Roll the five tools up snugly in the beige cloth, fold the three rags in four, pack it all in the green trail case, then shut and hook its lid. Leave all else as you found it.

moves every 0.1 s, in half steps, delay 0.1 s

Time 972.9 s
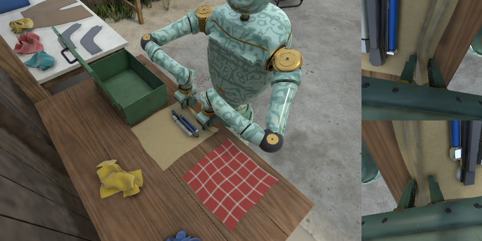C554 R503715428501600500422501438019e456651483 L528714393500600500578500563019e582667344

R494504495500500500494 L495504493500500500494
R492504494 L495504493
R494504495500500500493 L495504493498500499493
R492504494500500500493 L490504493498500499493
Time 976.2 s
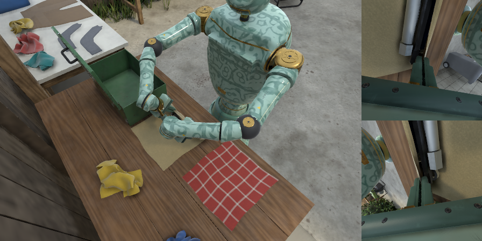C554 R488706415550577540440564452002e464644463 L514705381550577540560436548002e558653351

R496496498 L496498498502500496500
R495496497501500498500 L495498497
R496496496504500497500 L497496496501500498500e489484504
R497494496 L499496497e493482501
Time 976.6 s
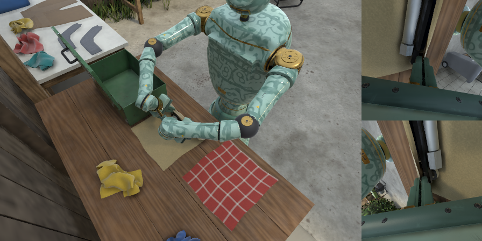C554 R487705414551576540441565453002e465644462 L513705381551576541559435548002e557652352

R497494496501498498500
L500500500
R500498500501500498500
hold
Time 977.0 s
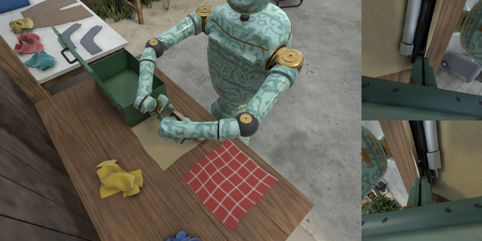C554 R486704414552575542442566453002e466644460 L513705380551575541559434548002e556650352

R499500502
hold
hold
R502498501500500500512 L502498501500500500512
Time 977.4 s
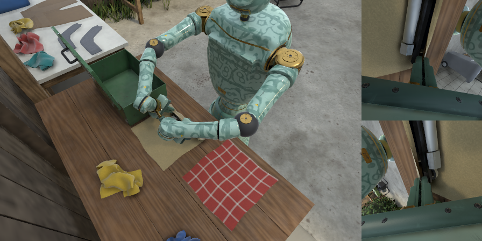C554 R486705414552574542442567453002e466644460 L513705380551575541559434548002e556650352

hold
hold
hold
hold
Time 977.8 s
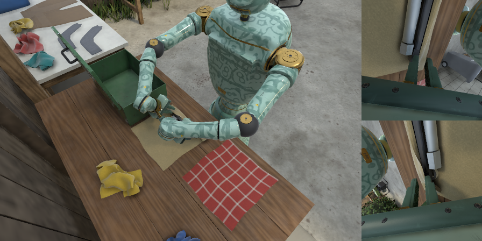C554 R486704414552574542442567453014e466644460 L513705380551575541559434548014e556650352

hold
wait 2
R505488498494500508531 L499486502495500506531
R512476495487500516500 L500474504488500514500
R516470495484500523500 L503466508482500522500
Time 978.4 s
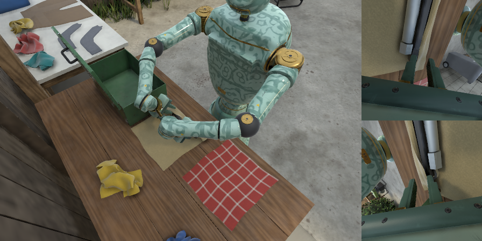C554 R487703413549577540440563452038e465643461 L512703380549578539561438549037e557650351

R518472496480500526500 L504470509479502528500
R513482500477498528500 L505482507477502528500
R511494505477500528500 L507494508477500527500
R512500508477500528500 L509500509477500527500
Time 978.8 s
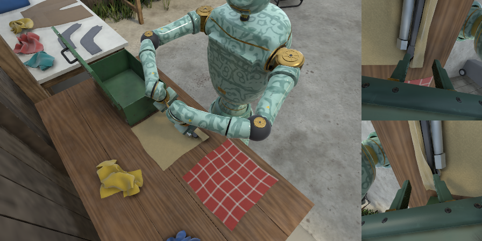C554 R490698413532591527429542443045e461639468 L513698382532591525571459557045e564646346

R512500511477500528500 L512500508479500528500
R513500509477500528500e488504528 L513500509478500529500
R513500509477500528500 L512500511477500528500
R512500511477500527500 L512500511477500527500
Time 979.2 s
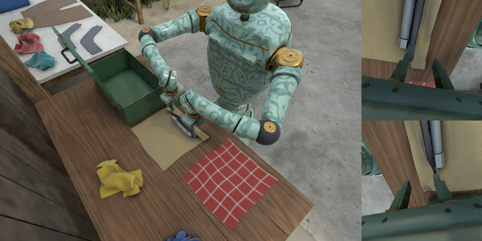C554 R492699415512599510423515438045e457638475 L516698384511599509577486562045e571647342

R511498510479500528500 L511500510477500527500e519510494
R509500509478500529500 L509500509477500528500e516512495
R510500507478500529500 L510500507477500528500e513510497
R508502506477498528500 L508502506477502527500
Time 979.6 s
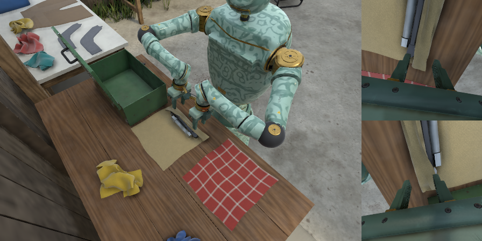C554 R494699416490599493423488438045e456637478 L518698386490599492577513562045e575649340

R506508505477498528500 L504508504477502527500
R504518504477500528500e507488481 L505518503477500528500
R504524502478500529500e512480468 L505524503477500528500
R504524502480500526500e519472458 L503524504478500525500
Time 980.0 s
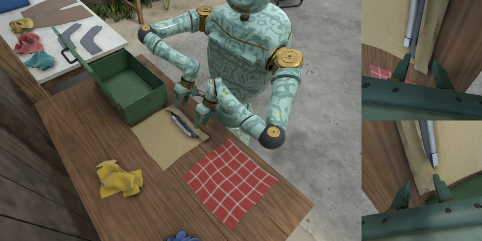C554 R495702417470592476428461442045e457635476 L519701386470592475572539558045e577653340

R505524503482500522500e529448443 L503524504482500522500
R506520501484500519500e542428431 L503522504486502520500
R502514501488500514500e551430434 L504516502488502514500
R498508504e534458464 L503506499494500508500
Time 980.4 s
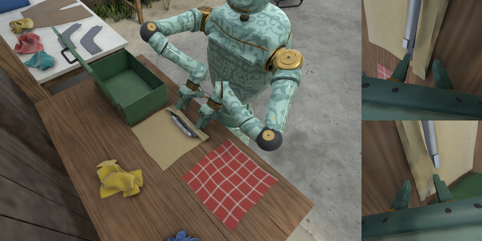C554 R496707417456582464436443448045e463625464 L519706387456583465564556552045e578660343

R498502504499500502500 L500502500
hold
hold
R499484502507502495475 L504486497504500493475
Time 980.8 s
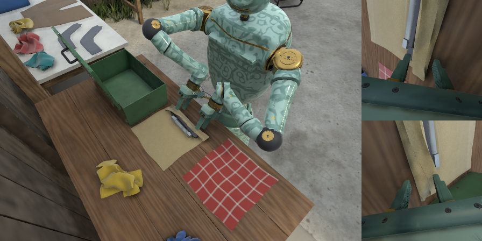C554 R496707418454581463437441449045e467619460 L519707387454581463563559551045e579662343

R496470504516504490500 L504472496509500487500
R490462506522506487500 L506464492516500481500
R487464507527506482480 L508464488519500476480
R481474506528506480500 L510476485521500472500
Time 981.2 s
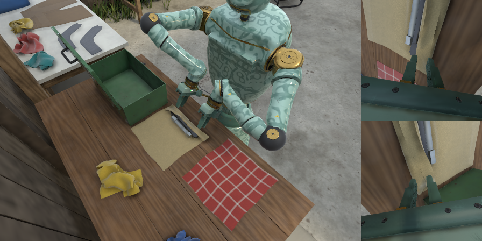C554 R494701419459588475432453444006e465615464 L520701385463588470569547555005e579656341

R476490508530506481500 L509492482523498473500
R464502509531504482500 L510502476522498475500
R458506508531504482500 L512506472522500475500
R454510510531504484500 L514510473520500474500
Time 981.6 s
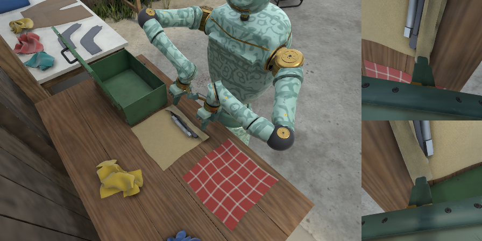C554 R488700420472596497425476439000e462614470 L522700381482597485576524561000e583650338

R459512510530502486500 L511512479519500476500
R473516509525502486500 L507516486516500481500
R486522506519502489500 L507522495512500486500
R493530505512500495500 L504532500506500492500
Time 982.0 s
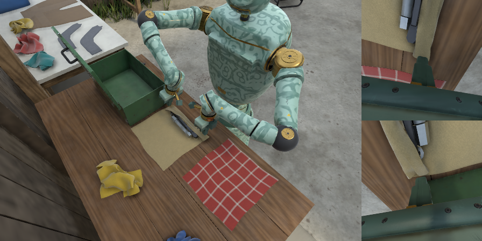C554 R481703422483597517422497438000e461616471 L524703377498600498578503562000e586650337

R496538504 L502538501502500496500
R498538504 L502536501
R501532503 L500530500
R500518500 L502516501
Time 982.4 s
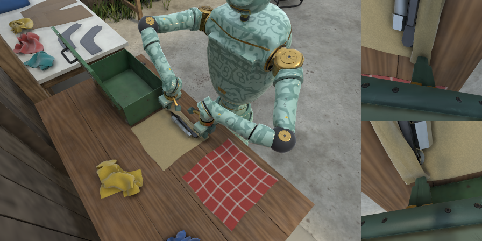C554 R480711423484597521422501437000e461621468 L524711377501600500578500562000e586654338

L502504501
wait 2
L500500500
R502500501
L502502501
R500502500
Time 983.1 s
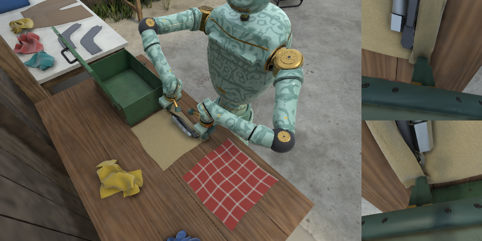C554 R480712422484597520422500437000e461623468 L524712377500600500578500562000e586656339

R500502500 L502502501
L500502500
R504500504 L503502504
R512502511 L507502508
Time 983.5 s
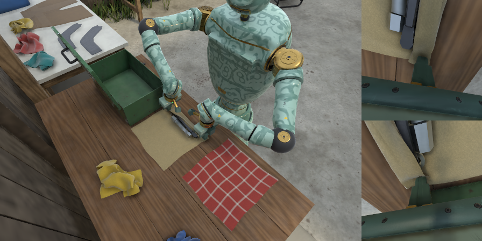C554 R480713422484597520422500437000e461623468 L525713377500600500578500562000e586656339

R517502515 L512502511
R519500516 L514500512
R517500515 L514502512
R519502516 L514502512
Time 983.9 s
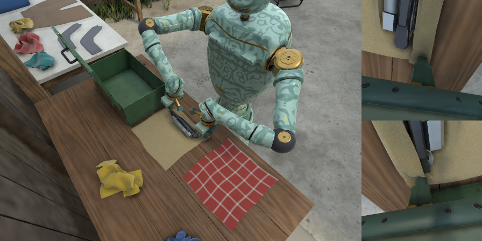C554 R483713425484597520422500437000e461623469 L526713379500600500578500562000e587656339

R519502516 L515500510
R519502516 L515502510
R520500514 L512502511
R520500514 L514500512
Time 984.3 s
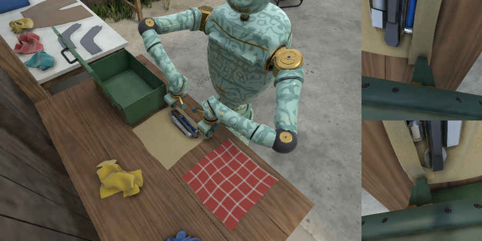C554 R486714428484597520422500437000e460623469 L529713381500600500578500562000e588656338

R514500512 L511500510
R507500508
R503500504
L502500501
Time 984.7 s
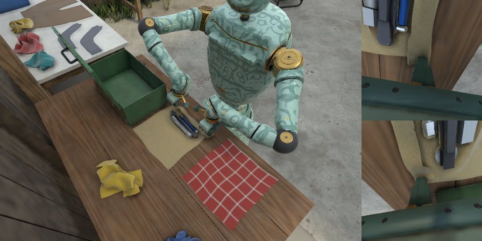C554 R489714430484597520422500437000e460623469 L531713382500600500578500563000e589656338

hold
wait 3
R502500501
R506500505
R511500510
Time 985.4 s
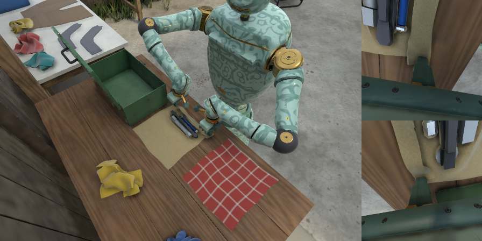C554 R489714431484597520422500437000e460623469 L531713382500600500578500562000e589656338

R511500510
R512500508
R512500508
R511500510
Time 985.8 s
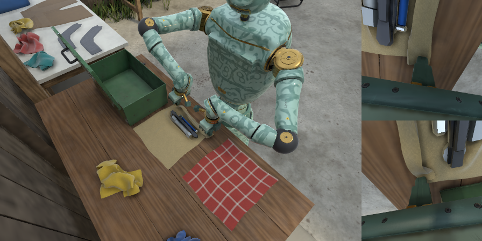C554 R492714432484597520422500437000e460623469 L531713382500600500578500562000e589656338

R511500510
R511500510
R512500508
R512500508
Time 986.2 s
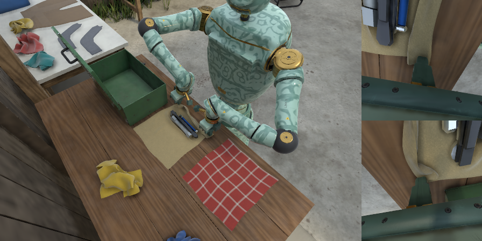C554 R494714434484597520422500437000e460623469 L531713382500600500578500562000e589656338

R513498509
R512498508
R504500504
hold
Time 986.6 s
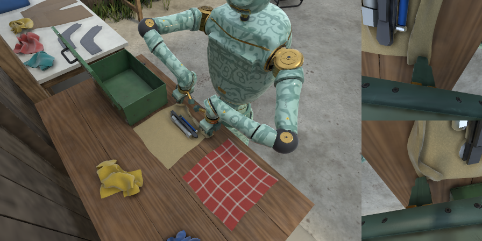C554 R496714436484597520422500437000e460624469 L531713382500600500578500562000e589656338

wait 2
L502500501
L506500505
L510500507
L512500508
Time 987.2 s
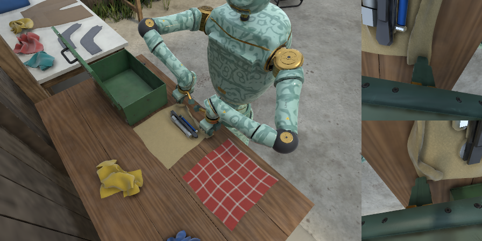C554 R496714436484597520422500437000e460624469 L532713383500600500578500562000e589656338

L511500510
L511500510
L511500510
L512500508
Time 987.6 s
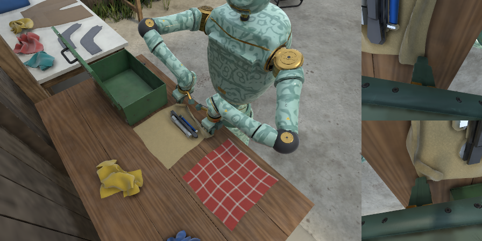C554 R496714436484597520422500437000e460624469 L534714385500600500578500562000e590657338

L512500508
L511500510
L511500510
L511500510
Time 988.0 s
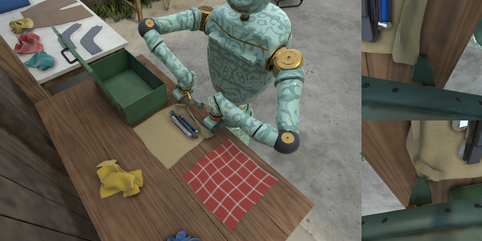C554 R496714436484597520422500437000e460624469 L536714386500600500578500562000e590657338

L510500507
L506500505
hold
hold
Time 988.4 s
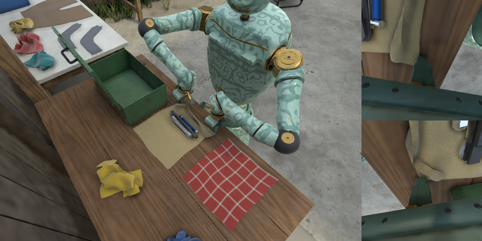C554 R496714436484597520422500437000e460624469 L538714388500600500578500562000e591657338

L500490500
L496482498
L492484494
L487490491
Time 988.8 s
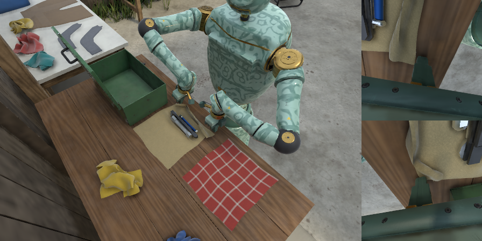C554 R496714436484597520422500437000e460624469 L538712388500600500578500562000e590656338

L483498489502500501500
L486504493
L493510496
L498512499
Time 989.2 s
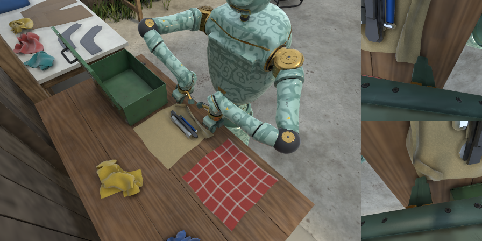C554 R496714436484597520422500437000e460624469 L535712386500600501578500562000e590655338

L500508500
hold
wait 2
L502500501
R502500501 L502502501
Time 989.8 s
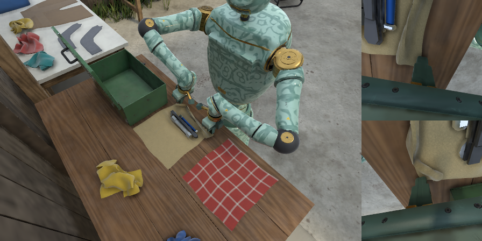C554 R496714436484597520422500437000e460624469 L534713385500600500578500562000e590656338

R502502501 L502504501
hold
R499502502 L500502500
R501502503 L502504501
R505502507 L506502505
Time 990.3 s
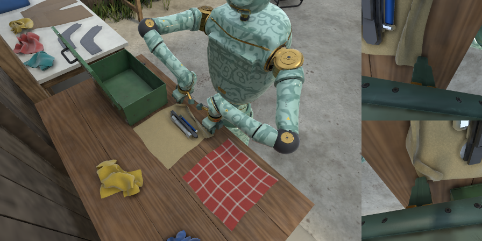C554 R496714436484597520422500437000e460624469 L534714385500600500578500562000e590657338

R509502509 L511502510
R512502511 L512502511
R513502513 L514502512
R513502513 L514502512
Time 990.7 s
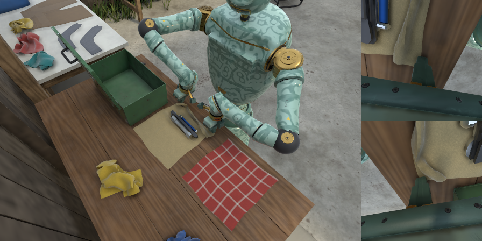C554 R498714438484597520422500437000e460624469 L536714387500600500578500562000e590657338

R513502513 L514502512
R514502512 L514502512
R514502512 L514502512
R513502513 L514502512
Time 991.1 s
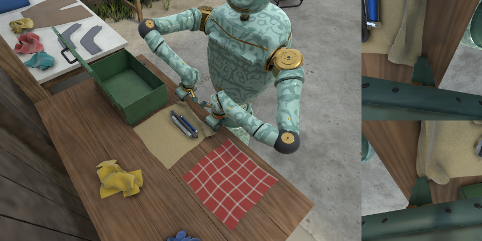C554 R500714440484597520422500437000e460624469 L539714389500600500578500562000e591657338

R512502513 L515502510
R512502513 L515502510
R514502512 L514502512
R514502512 L514502512
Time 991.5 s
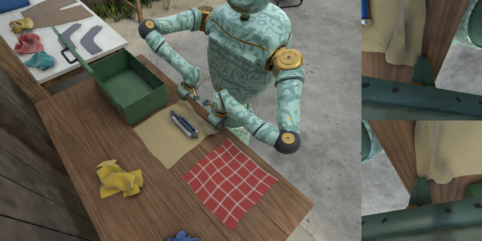C554 R503714442484597520422500437000e460625469 L542714391500600500578500563000e591657338

R514502512 L512502511
R509502509 L510502507
hold
hold
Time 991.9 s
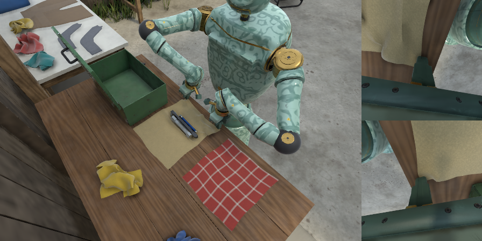C554 R505714444484597520422500437000e461625468 L544714393500600500578500562000e591657338

hold
R503490499500502500529 L500492500
R504478496498502499500 L500484500500500500529
R506476488490500493500 L497480501
R507484477482500486500 L492480503
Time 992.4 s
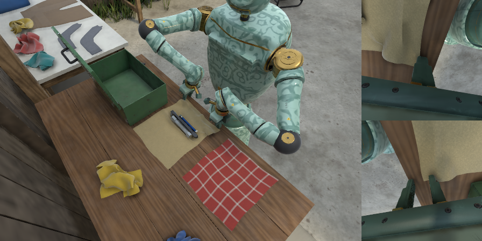C554 R505712443484597520422500438029e461624468 L544713393500600500578500562000e591656338

R506490467480500483500 L479484503
R505494460480500483500 L469490504498498499500
R504498462482500486500 L469494504
R501498471487500491500 L476496503
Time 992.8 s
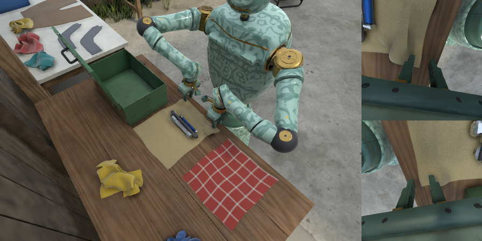C554 R507709437495600506422500438029e457625475 L540709394500600500578500563029e586654338

R501498485 L488498501
L497500501
L500500500
hold
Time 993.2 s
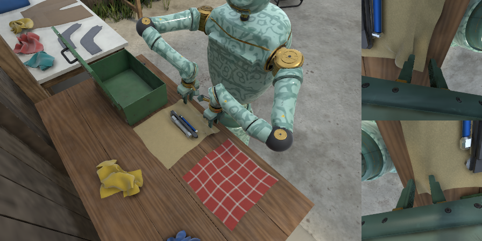C554 R507709433499600500422500438029e456626477 L536709394500600500578500563029e583654339

hold
hold
R502500501
R502502501 L500502500
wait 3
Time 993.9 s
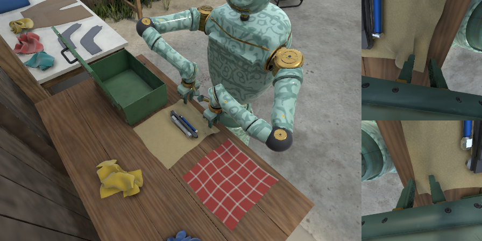C554 R507710433499600500422500438029e456627477 L536709394500600500578500563029e583654339

R500504500 L498504499
R500510500 L497510496
R500514500499500497500 L496512496501502498500
R500514500 L496512496
R500514500 L495512497
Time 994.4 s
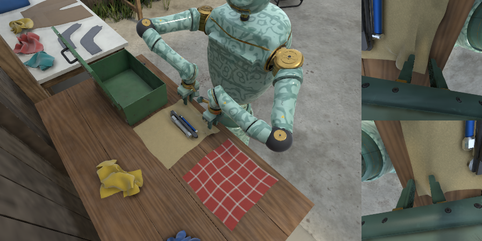C554 R507712433500600500422500438029e456628477 L535711393500600500578500563029e584655339

R500512500500498500500 L495510497
R500506500 L497506496
hold
L502500501
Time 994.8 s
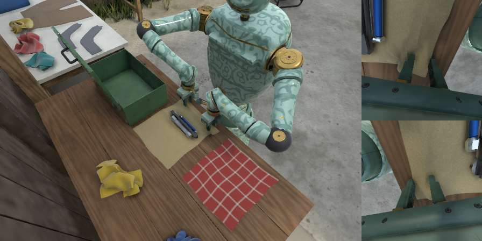C554 R507714433501600500422501437029e456630477 L534713392501600500578499562029e584657339

hold
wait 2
R500500500
R500502500 L500502500
R502504501 L500504500
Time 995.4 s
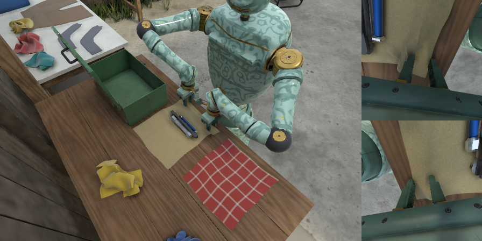C554 R507714433501600500422501437029e456630477 L534713392501600500578499562029e584657339

R502506501 L500504500
R500506500500500500495 L500504500502500501495
R496506498 L498506499
R495506497500500500494 L497506496500500500493
